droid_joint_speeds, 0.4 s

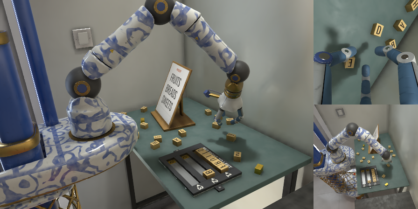R joints 17 46 -9 93 44 51 -62, 571 -102 79, 18 41 -90, 97 8 23, 41, tips 0 -29 146, 24 14 147, -25 15 147. Torso joints 530. Base. Camera -68 -804 523, 40 84 -36, 89 -46 -8

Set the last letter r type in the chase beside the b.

[-0.24, 0.30, 0.08, -0.47, 0.14, -0.11, 0.53, 0.71, 0.000, 0.000, 0.000, 0.000, 0.000, 0.000, 0.000, 0.000, 0.000, 0.000, 0.000, 0.000, 0.000]
